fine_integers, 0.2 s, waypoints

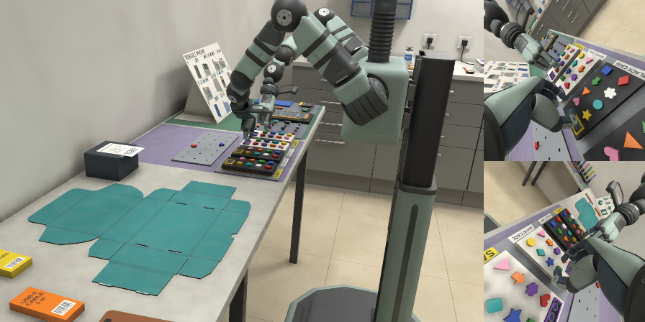R 393 -88 63, 0 1 -100, 0 100 1, 10, tips 14 23 96, 14 56 98, 5 36 58, -8 34 52. L 421 49 64, -1 0 -100, 0 100 0, 11, tips 14 -23 96, 14 -55 97, 6 -36 59, -8 -34 53. Base. Camera 48 1477 557, 25 -90 -36, -96 -28 4
39254,-8767,6260,78,31398,145,998,1361,2331,9559,1437,5557,9777,508,3621,5773,-814,3406,5181,42065,4915,6436,55,-31346,62,1056,1362,-2253,9576,1403,-5534,9743,556,-3605,5890,-819,-3404,5258,0,0,0

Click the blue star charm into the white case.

39359,-12771,7530,79,31405,139,4139,1210,261,9842,1280,7617,9932,505,3669,6156,-816,3399,5525,42079,9819,7751,76,-31344,53,4264,1262,-133,9854,1286,-7691,9953,556,-3604,6166,-821,-3353,5536,-11,9,1
